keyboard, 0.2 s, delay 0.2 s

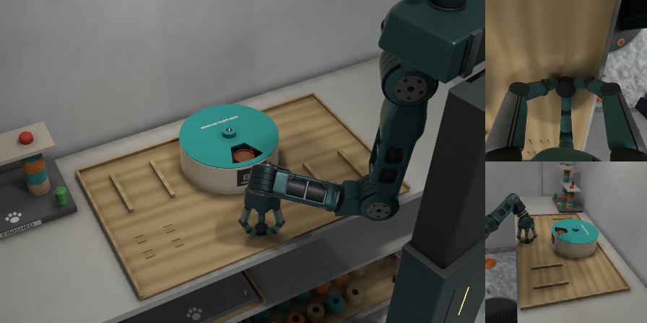R 53 1305 1206, 0 100 0, -3 0 -100, 31, tips 0 -24 152, 20 12 152, -21 12 152. Base. Camera 1333, 0 67 74, 100 0 0

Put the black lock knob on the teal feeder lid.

> r5 x16
